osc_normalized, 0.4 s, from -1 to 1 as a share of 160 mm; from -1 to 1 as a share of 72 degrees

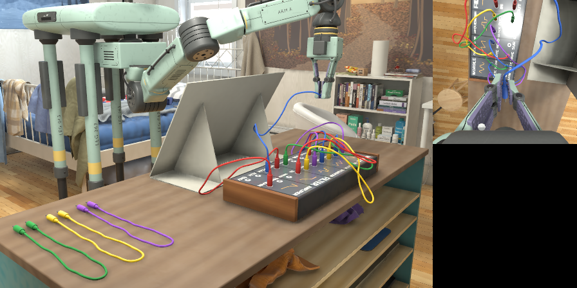R 787 157 218, 4 -9 -100, -99 -12 -3, 10. Base. Camera 1338 -928 368, -64 73 -24, 76 65 0

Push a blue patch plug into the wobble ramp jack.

[0.038, -0.526, 0.031, 0.041, -0.010, -0.077, 0.90, 0.000, 0.000, 0.000]
